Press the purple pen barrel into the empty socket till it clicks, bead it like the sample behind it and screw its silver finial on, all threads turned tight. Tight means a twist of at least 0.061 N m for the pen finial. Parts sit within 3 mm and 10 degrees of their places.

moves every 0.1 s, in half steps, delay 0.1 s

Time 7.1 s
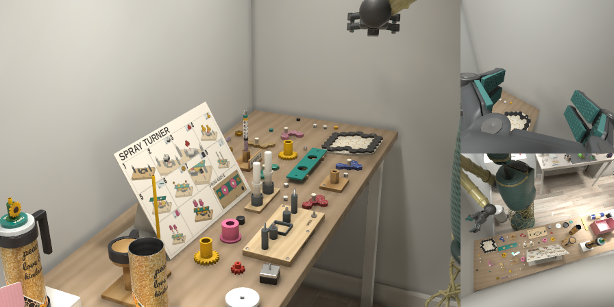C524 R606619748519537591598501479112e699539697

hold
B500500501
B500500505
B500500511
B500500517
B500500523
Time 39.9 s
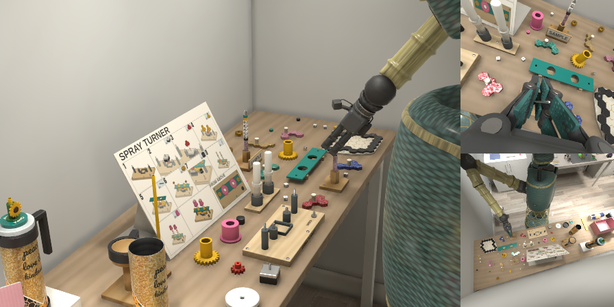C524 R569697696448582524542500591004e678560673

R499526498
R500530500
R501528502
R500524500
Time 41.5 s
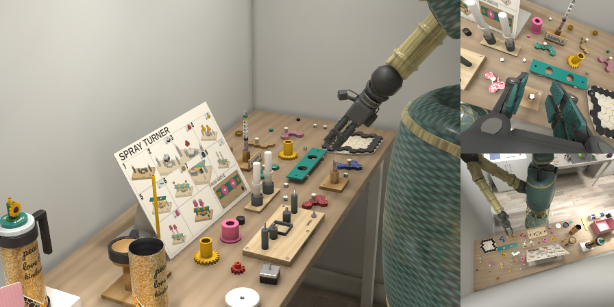C524 R572689694447582524542500591044e679551664

hold
hold
hold
hold
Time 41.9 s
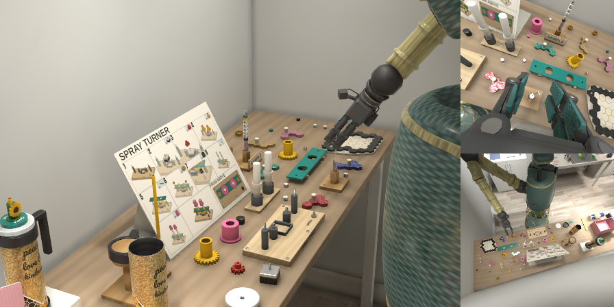C524 R572689695447582524542500591044e679551663

R501478497
R503454498
R504432495
R503422493
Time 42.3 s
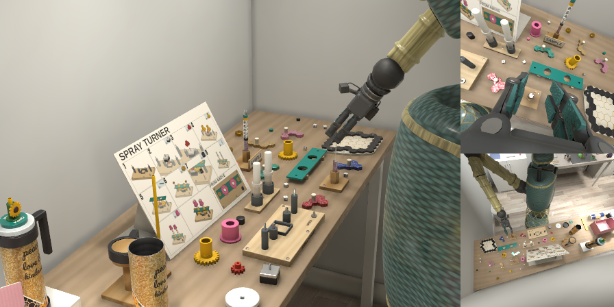C524 R573682694447582524542500591044e676545656

R503430512502502499489e421428382
R500448542503506501500e451464434
R498474574503510505500e487500501
R495498596505514509500
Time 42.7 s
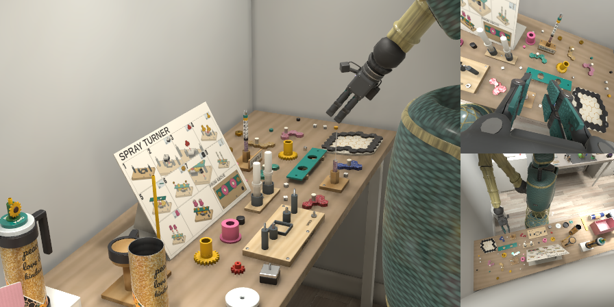C524 R573669700447581527544499590033e662530634

R493512605507516508500
R492516606507516508500
R491516604508516509500
R492516606508516509500
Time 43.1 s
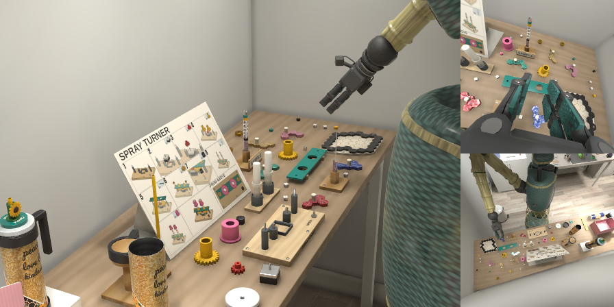C524 R571671722446577535554499584033e666538648

R495516608508516509500
R492516606508516509500
R491516604508516509500
R491516604508516509500
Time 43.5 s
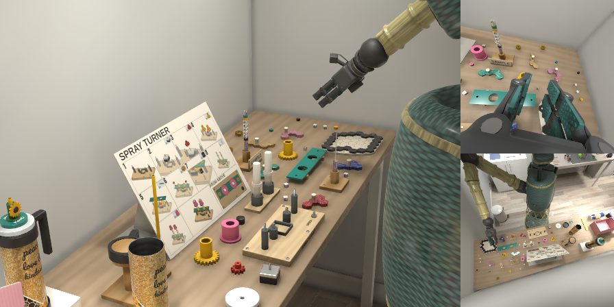C524 R570674744446571545563499578033e675552666

R492522603507516508500
R492534598505516509500
R492554580505512509500
R498580555506510506500e541620576
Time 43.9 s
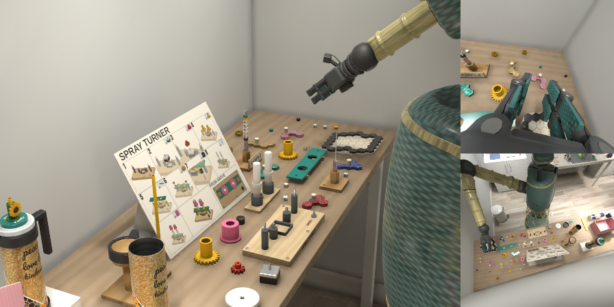C524 R567680766448566553571500570033e678568681

R501594532e538618566
R500594512e532608553
R501578502e530588538
R501554497e520562525
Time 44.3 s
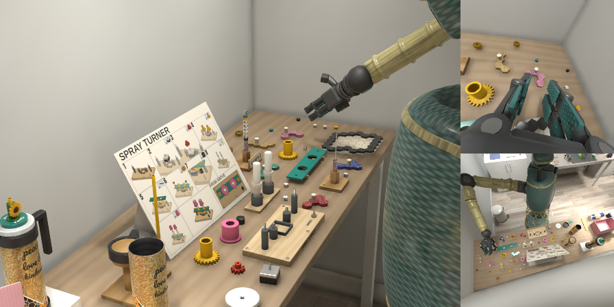C524 R567700772449565556574499568033e683590694

R501530497e511536514
R499514498e506518506
R499506498e502510503
Re500502500
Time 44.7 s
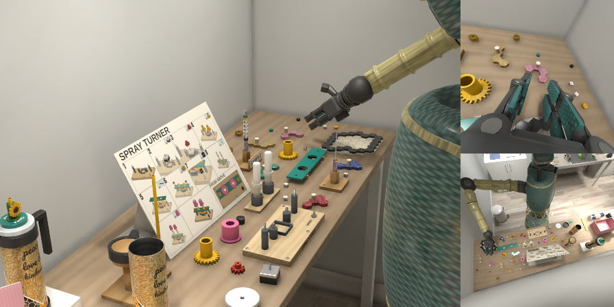C524 R567706772448564557574499568033e686599698

hold
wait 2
R499498498
hold
hold
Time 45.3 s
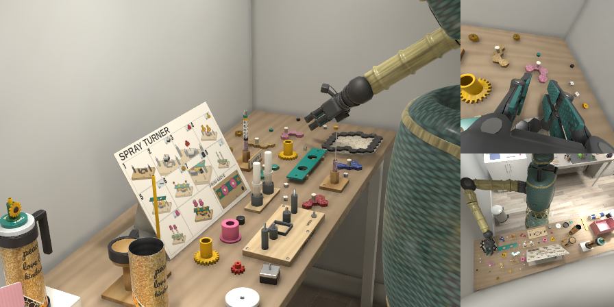C524 R567706772448564557574499568033e686599698

R497500518
R495502543497500499500
R493506565496498498500
R493506581495498496500
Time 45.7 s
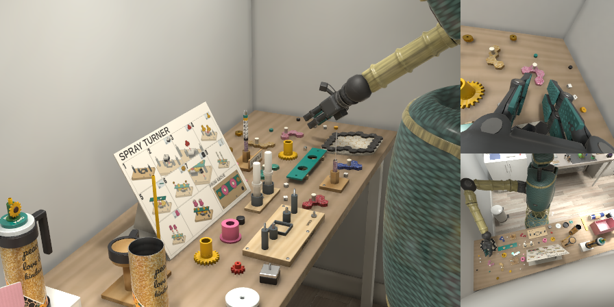C524 R567706778448565556573500568033e682598698

R494506590497498495500
R492504594497498495500
R491506597497498495500
R489504598497498495500
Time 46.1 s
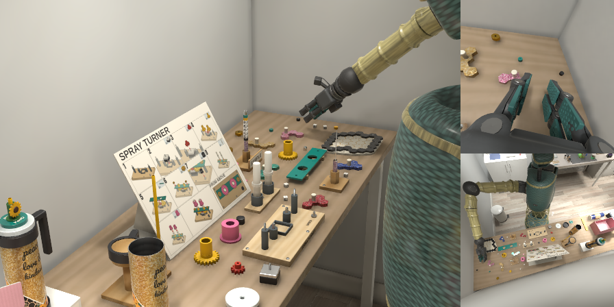C524 R565708798449569552572500570033e659592698

R491506597497500495500e352528496
R493508596497500495500e378556504
R495518587497500495500e412576513
R495526573497500495500e439582516
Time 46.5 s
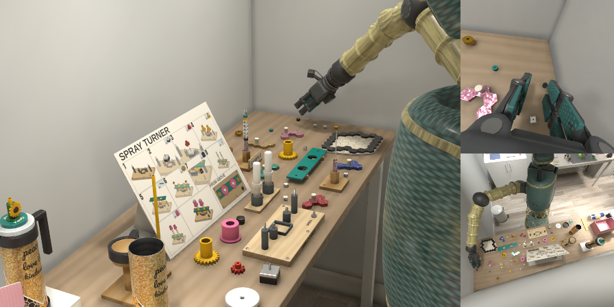C524 R564709819451572549571500571033e627597697

R496528544e469562514
R500526519e490538511
R503518505e501518506
R503510501e502508503
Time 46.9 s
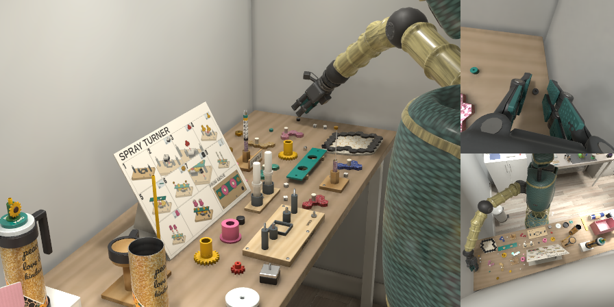C524 R562715827452573548570500571033e618611700

R502504499500500500500
hold
hold
hold
hold
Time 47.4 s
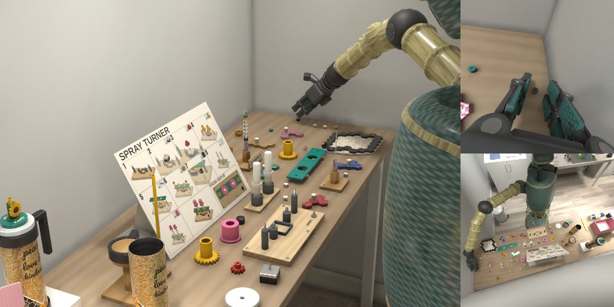C524 R563716827452573548570500571033e619612700

R492506507500500500494
R485512514
R481518519
R482516516
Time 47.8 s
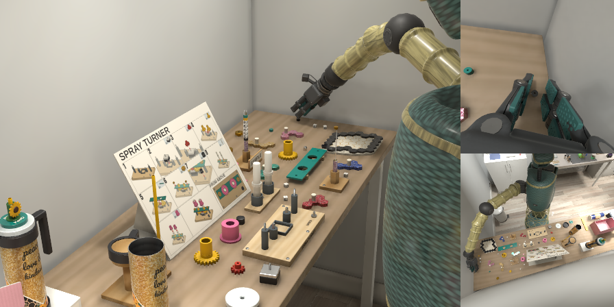C524 R561717829452573548570500571027e617615700

R487512510
R493508504
R498508501
R500508500
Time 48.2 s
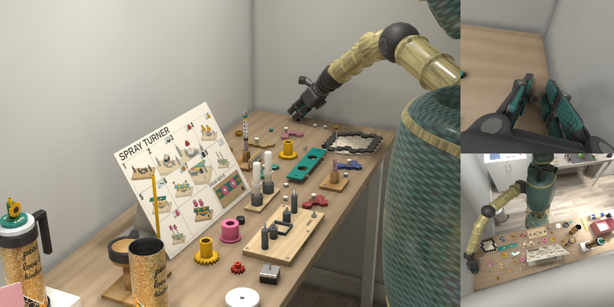C524 R558720831452573548570500571027e614621701

R500506500
hold
R499502498500500500490
R500502500500500500473
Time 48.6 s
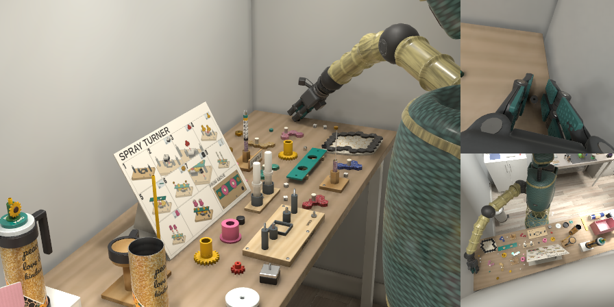C524 R558721831452573548571500571027e614622701

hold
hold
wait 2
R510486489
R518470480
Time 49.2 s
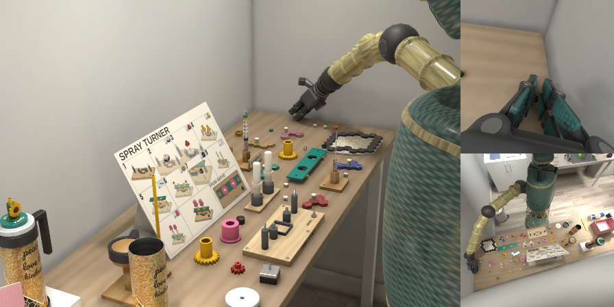C524 R558721832452573548571500571013e614622701

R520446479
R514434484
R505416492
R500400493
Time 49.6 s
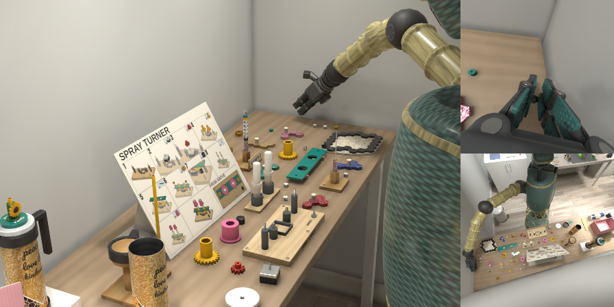C524 R562712828452573549571500571014e618610699

R500392477500498500500
R503398454500496500500
R503420428500494500500
R502442407499492498500
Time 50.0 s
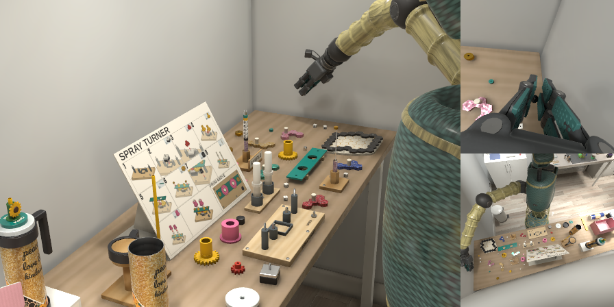C524 R563691823451573548570500572013e619593693

R502460396497492499500
R504472390497492499500
R504482387497490499500
R503486386498490501500
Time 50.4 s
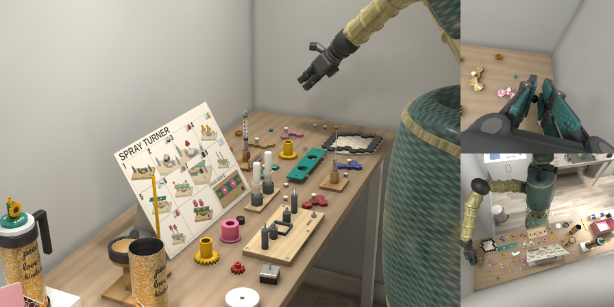C524 R563681802449573546566499575013e629572682

R503486386498490501500
R503486386499490498500
R502486387499490498500
R502488387497490499500
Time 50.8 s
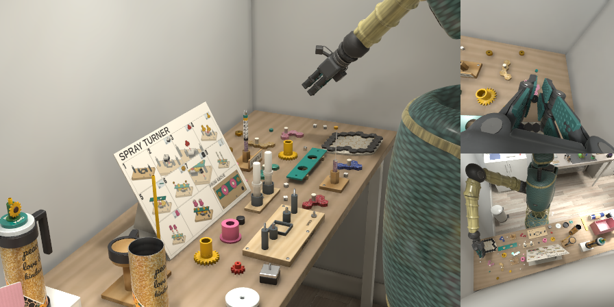C524 R565678777446573542561499579013e644559674

R503488386498490501500
R503488386498490501500
R503488386497490499500
R503488386497490499500
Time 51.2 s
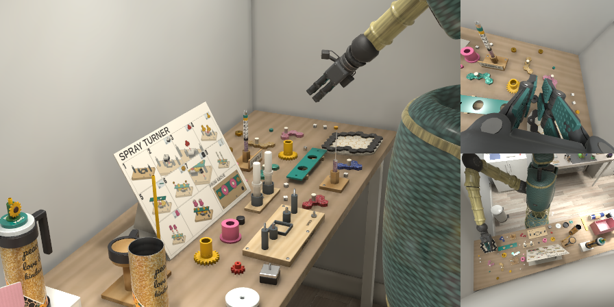C524 R565675753443573538555499583013e659552667

R503488386499490498500
R503488386500490500500
R504488387500492500500
R502488387497490499500
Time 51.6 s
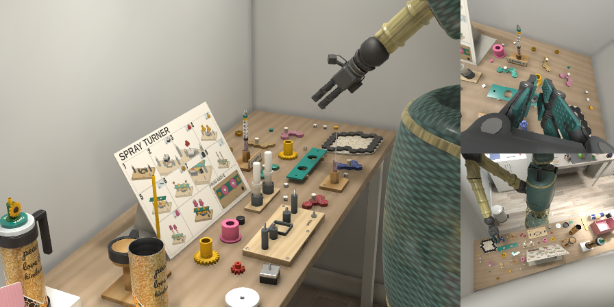C524 R566672729441573534550499587013e672547660

R502486387497490499500
R501488390500490500500
R503496409500492500500
R503508432
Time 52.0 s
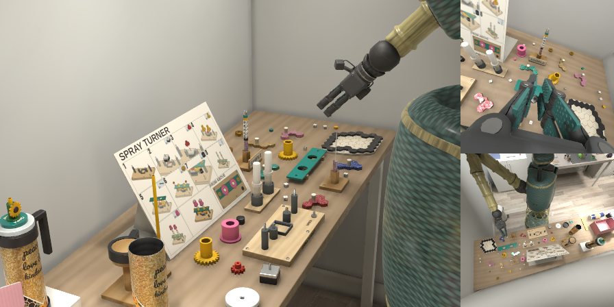C524 R567669705439573531544499590013e683545654

R499520463497496499500
R497526483
R500520496
R502510499
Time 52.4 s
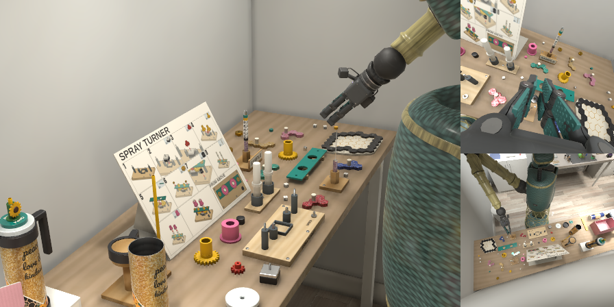C524 R567672695438573528541500591013e688548657

R499502498
hold
hold
hold
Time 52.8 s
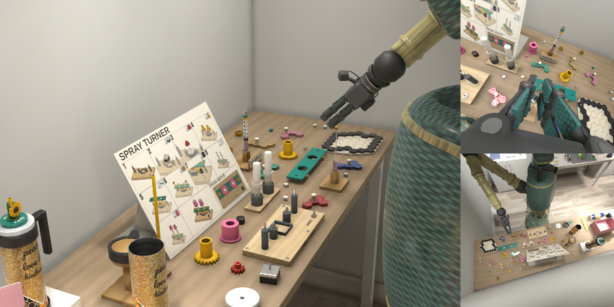C524 R567674695438573528541500591013e689550658

hold
R500500500
hold
hold
R511502495
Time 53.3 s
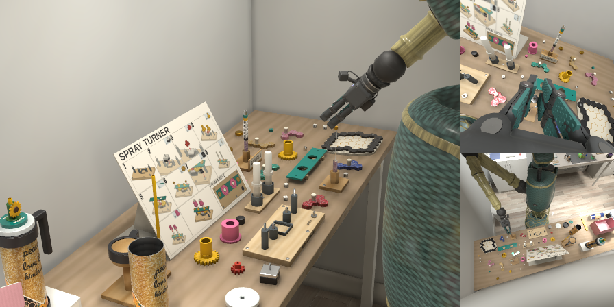C524 R568674695438573528541500591013e689550658

R520504495
R519506496
R508510498
R500512500
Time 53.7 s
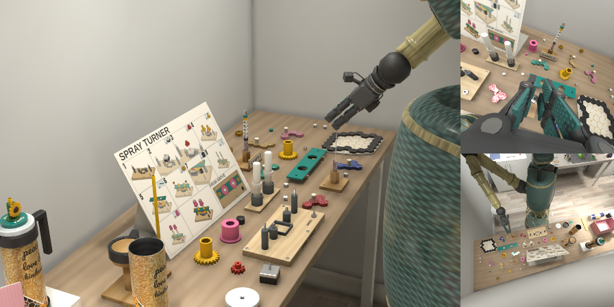C524 R571675695438573528541500591013e692551658

R497512499
R500506500
hold
hold
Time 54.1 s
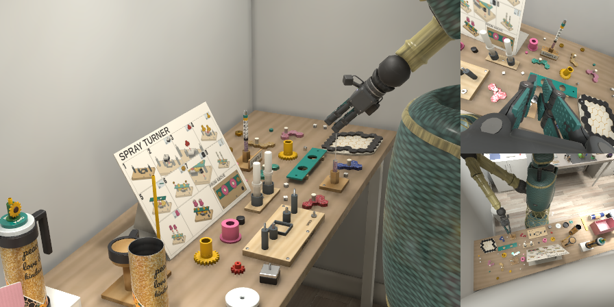C524 R571677695438573528541500591013e693553661

hold
R500524500
R500548500
R499566503e522578571
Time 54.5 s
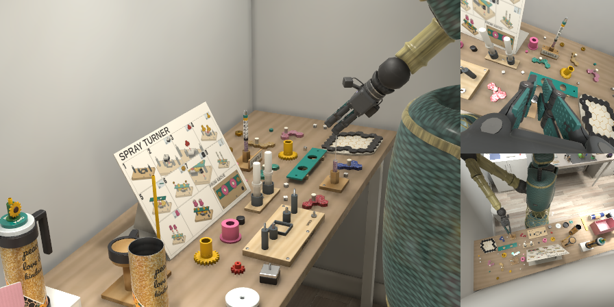C524 R571680694438573528541500591013e694555663

R501570502e516582570
R499566498e515580563
R499560498e512572554
R500544500e506552536
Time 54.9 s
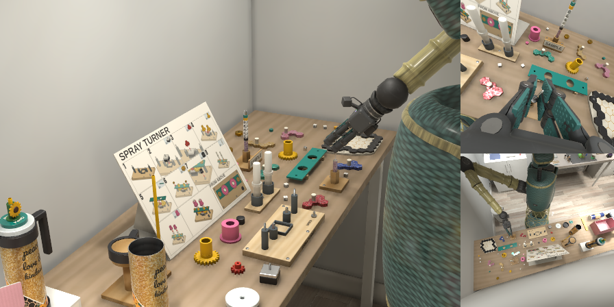C524 R571694695438573528541500591013e697572678

R500526500e505532520
R499510498e501514509
R499504498500500500519e499504503
hold
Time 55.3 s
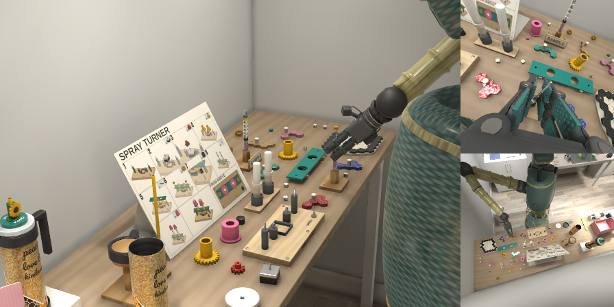C524 R571700695438573528541500591013e698580683

hold
hold
hold
hold
R502474499
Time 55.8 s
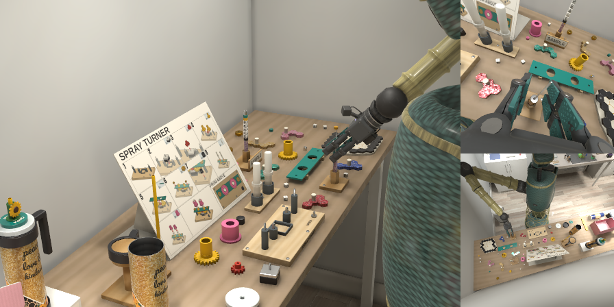C524 R571700695438573528541500591032e698580683

R503446498
R504416495
R503398493502500499500
R504386495
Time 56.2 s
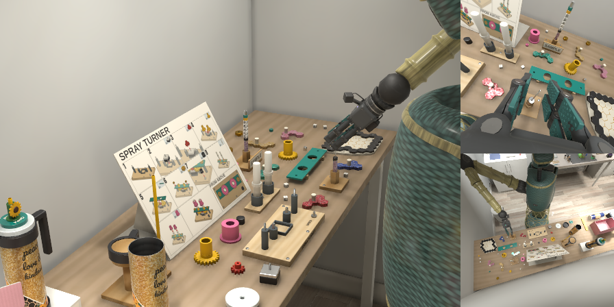C524 R572687695438573528541500591032e698569674

R505392504
R502428541499502498500
R499472583498502497500
R496504610
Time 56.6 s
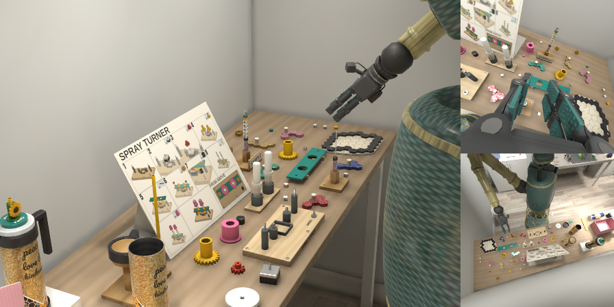C524 R573668700438573528542500591032e689544650

R498516616498502497500
R500516612500502496500
R499514610500502496500
R497516611500502496500e431518540
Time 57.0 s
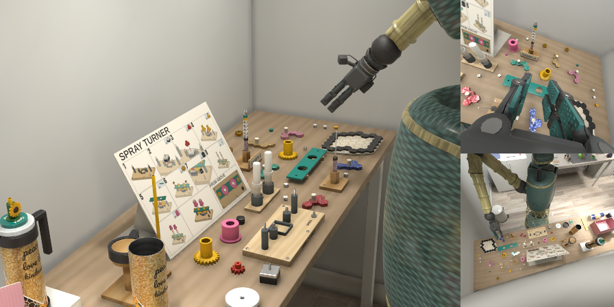C524 R572671724441576528543500590032e671541652

R498518613e435526544
R498518613501502497500e435530544
R497518611500504496500e435536544
R497516611e436540546
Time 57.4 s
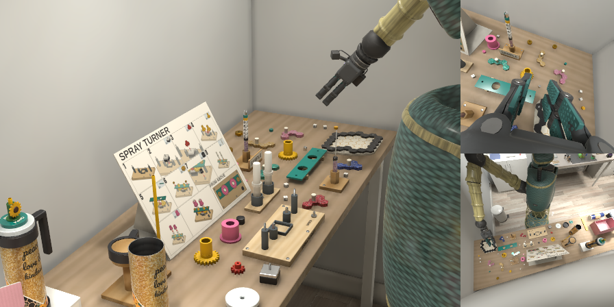C524 R572674749443577527543500590032e655546660

R498518613501502497500e437546547
R500518612500502496500e444552550
R497518611498504497500e447558551
R498518613501504497500e449564552
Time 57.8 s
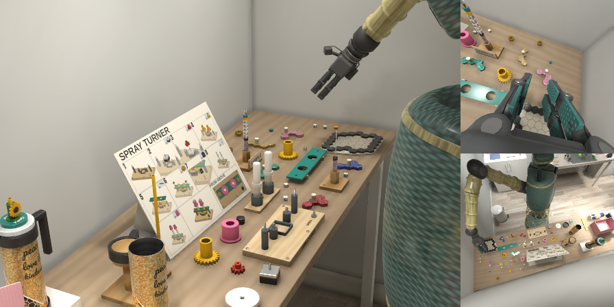C524 R571678773446580527544501590032e640555670

R499522610501502497500
R500534608501502497500
R498546602501504497500
R499558587
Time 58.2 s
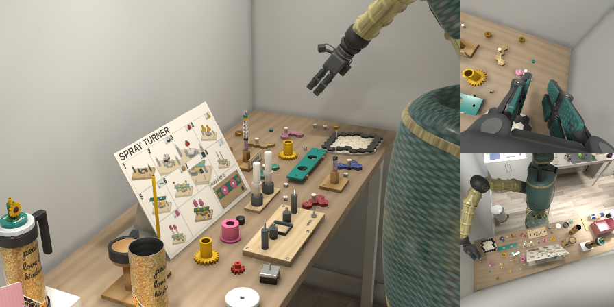C524 R571684797448581526546500589032e629571682

R499564568502502499500
R501574548
R500580535500502500500
R501584521
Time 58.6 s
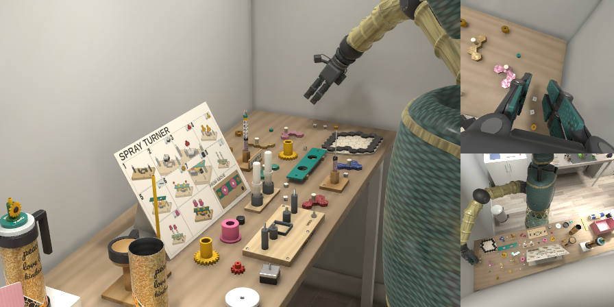C524 R571698810449582526546500589032e625590692

R502582511
R502566503
R500544500
R501522497
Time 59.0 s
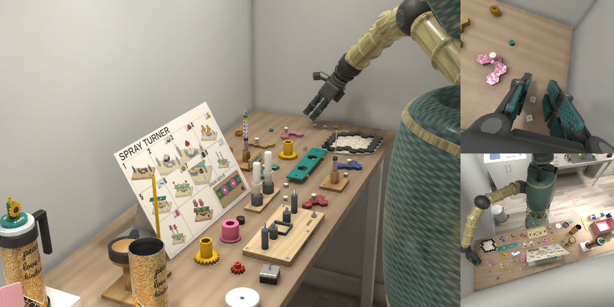C524 R571714813449582526547501588032e624602698

R501508497
R501502497
R499502498
hold
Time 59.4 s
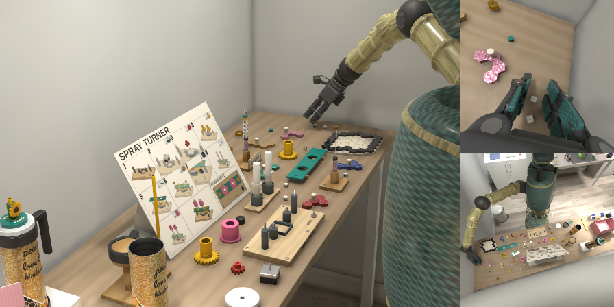C524 R571716813449582527547500588032e625604699

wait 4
R499498498
hold
hold
hold
R498510501500496500495
R498520501500494500500
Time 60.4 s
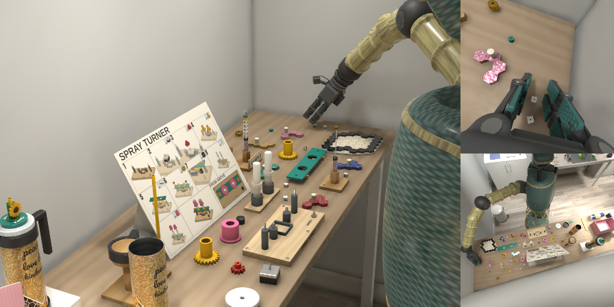C524 R571716813449582527547500588032e625604699

R498522501500496500500
R498514501502498499500
R499510498
R498508497
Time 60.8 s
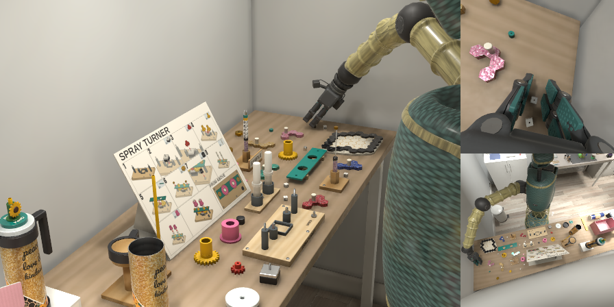C524 R570720813449582525544500590027e625608700

R499506498
hold
R500500500500500500490
R500500500500500500490
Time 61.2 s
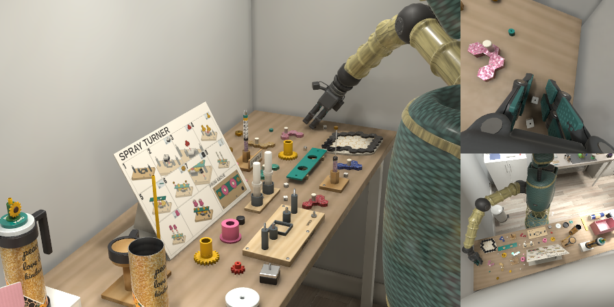C524 R570722813449582525544500590027e625608701

R500500500500500500476
hold
hold
hold
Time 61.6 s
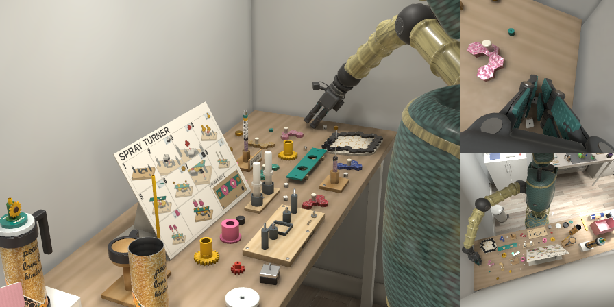C524 R570722813449582525544500590011e625609701

hold
hold
R499474498
R499446498
R499416494
